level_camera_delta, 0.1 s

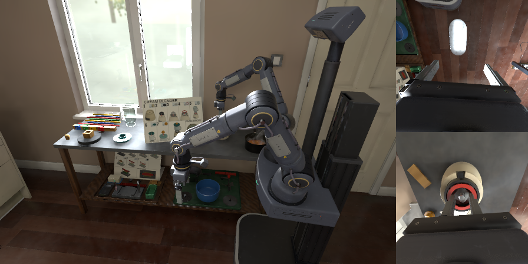R 156 658 1432, 0 100 0, -6 0 -100, 32. L -60 651 695, 0 100 0, -19 0 -98, 110. Base. Camera 811, 0 48 88, 100 0 0

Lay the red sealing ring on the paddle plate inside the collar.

R500509500500500500503 L500500500500500500500 B500500500
